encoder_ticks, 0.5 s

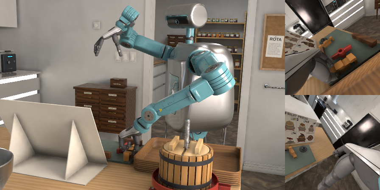R joints 112 11 -68 96 71 -109 78, 457 -4 423, 0 0 -100, 100 0 0, 96, tips 15 -12 123, 21 106 124, 4 106 125. L joints 69 85 -99 114 79 -21 7, 381 334 36, -7 -16 -98, -90 44 0, 8, tips 15 -30 124, 16 -64 125, 6 -44 71. Torso joints 363. Base. Camera 518 1595 506, -14 -97 -18, -99 14 3
3322,2175,1279,3140,2856,805,2931,96,15,-12,123,21,106,124,4,106,125,2833,3012,919,3351,2941,1805,2126,8,15,-30,124,16,-64,125,6,-44,71,363,0,0,2048

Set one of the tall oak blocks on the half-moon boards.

3322,2175,1279,3140,2856,805,2931,96,15,-12,123,21,106,124,4,106,125,2862,3047,953,3392,2976,1747,2115,0,16,-43,120,17,-52,121,6,-44,65,363,0,0,2048
